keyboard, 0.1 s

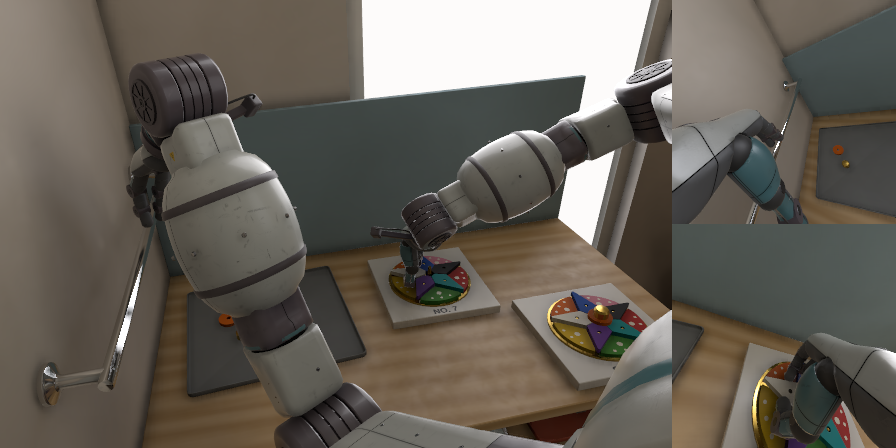R 134 686 936, -6 100 4, 16 -3 99, 15, tips 24 32 133, 26 81 135, 9 54 87. L -256 362 641, 0 100 0, 74 0 -67, 119, tips 21 14 152, 30 -130 154, 6 -130 154. Base. Camera 723, -3 50 87, 100 5 0

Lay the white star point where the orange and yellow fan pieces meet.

R> f2 w1 l1 x2
